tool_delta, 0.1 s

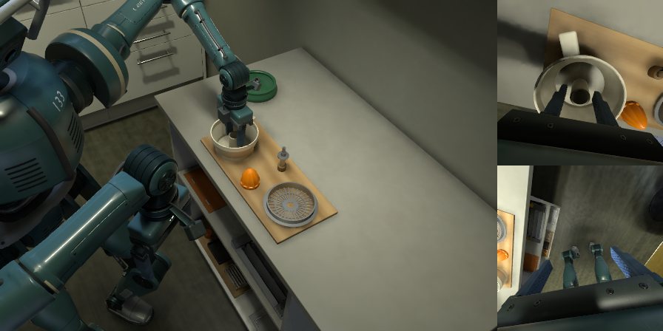R -130 690 426, 0 100 0, -45 0 -89, 110. L -18 877 910, 1 100 -1, 56 -1 -83, 48. Base. Camera 933, 2 74 67, 100 -2 0

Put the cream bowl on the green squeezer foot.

R500500500 L500500508500500500500 B500500500
